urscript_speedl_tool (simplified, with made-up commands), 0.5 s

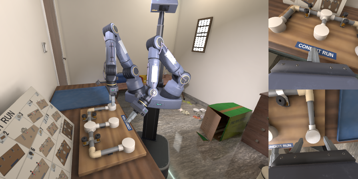R -144 397 774, 0 100 0, -37 -1 93, 73. L -16 442 617, -62 67 -41, -57 -2 82, 0. Base. Camera 478, 1 36 93, 100 -4 0

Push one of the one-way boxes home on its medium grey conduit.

right: speedl(in_tool([0.001, -0.003, 0.057, 0.00, 0.00, 0.00]), a=5)
right: rq_move(85)
left: speedl(in_tool([0.000, 0.000, 0.000, 0.00, 0.00, 0.00]), a=5)
left: rq_move(255)
set_base([0.000, 0.000, 0.000])
